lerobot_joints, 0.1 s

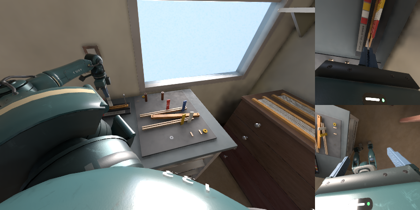R joints 149 30 -117 91 -41 98 -128, 390 -146 472, 0 0 -100, 0 -100 0, 110. L joints 106 113 -103 87 -96 92 -56, 216 665 154, -1 0 -100, 52 86 -1, 3. Torso joints 454. Base. Head 47 42. Camera 86 61 549, 51 54 -67, 73 -68 0
{"right_j1.pos": 149.5, "right_j2.pos": 30.3, "right_j3.pos": -117.0, "right_j4.pos": 91.1, "right_j5.pos": -41.0, "right_j6.pos": 98.1, "right_j7.pos": -128.0, "right_grip.pos": 100, "left_j1.pos": 106.1, "left_j2.pos": 112.5, "left_j3.pos": -103.2, "left_j4.pos": 87.2, "left_j5.pos": -96.3, "left_j6.pos": 92.1, "left_j7.pos": -55.7, "left_grip.pos": 3, "t1.pos": 454.1, "forward.pos": 0.0, "left.pos": 0.0, "turn_left.pos": 0.0, "pan.pos": 47.0, "tilt.pos": 42.0}

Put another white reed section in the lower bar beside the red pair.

{"right_j1.pos": 149.5, "right_j2.pos": 30.3, "right_j3.pos": -117.0, "right_j4.pos": 91.2, "right_j5.pos": -41.0, "right_j6.pos": 98.1, "right_j7.pos": -128.0, "right_grip.pos": 100, "left_j1.pos": 107.8, "left_j2.pos": 112.9, "left_j3.pos": -105.5, "left_j4.pos": 84.2, "left_j5.pos": -97.3, "left_j6.pos": 90.8, "left_j7.pos": -58.8, "left_grip.pos": 0, "t1.pos": 454.2, "forward.pos": 0.0, "left.pos": -0.1, "turn_left.pos": 0.0, "pan.pos": 47.0, "tilt.pos": 42.0}
